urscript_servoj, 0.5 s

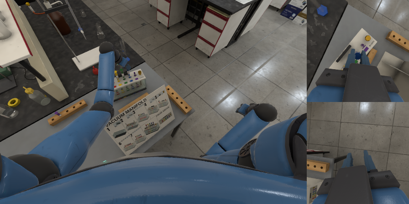R joints 52 -2 125 6 -95 -10, 357 -529 225, 37 -30 -88, -63 -77 0, 36. L joints -2 39 72 15 -90 -33, 719 131 255, 33 -27 -90, -62 -78 1, 20. Torso joints 827. Base. Camera 95 -4 885, 48 -3 -88, -6 -100 0
servoj([0.9039, -0.0270, 2.1778, 0.1083, -1.6606, -0.1822]) # right
rq_move(157) # right
servoj([-0.0429, 0.6724, 1.2560, 0.2593, -1.5653, -0.5819]) # left
rq_move(202) # left
set_torso([0.827])
set_base([0.000, 0.000, 0.0000])

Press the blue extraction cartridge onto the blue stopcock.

servoj([0.8952, -0.0234, 2.1734, 0.1020, -1.6606, -0.1762]) # right
servoj([-0.0425, 0.6726, 1.1991, 0.2584, -1.5134, -0.5960]) # left
rq_move(255) # left
set_base([0.000, 0.000, 0.0001])
